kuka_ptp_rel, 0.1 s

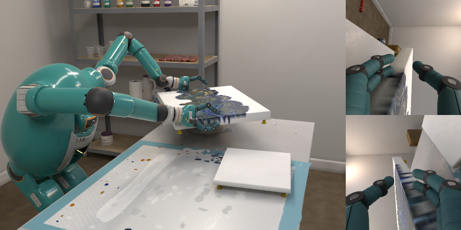R joints 121 39 -98 93 -2 -43 -71, 684 124 955, 80 57 -17, -12 -13 -98, 30, tips 0 -24 145, 12 23 147, -12 23 146. L joints 67 131 -82 125 -21 -48 -40, 475 630 959, 85 49 -20, 20 4 98, 30, tips 0 24 146, 12 -23 147, -12 -23 147. Torso joints 369. Camera 1076 -1248 1404, -37 88 -29, 92 38 -2

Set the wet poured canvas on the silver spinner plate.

R: PTP_REL {A1 -0.26, A2 -3.34, A3 0.37, A4 -3.11, A5 -0.46, A6 0.85, A7 -0.19}
R: GRIP(15.1)
L: PTP_REL {A1 0.03, A2 0.53, A3 -3.04, A4 -2.18, A5 -4.42, A6 0.75, A7 4.30}
L: GRIP(15.4)
L: SET_middle({middle_x 0.0, middle_y 0.0, middle_z -1.0})
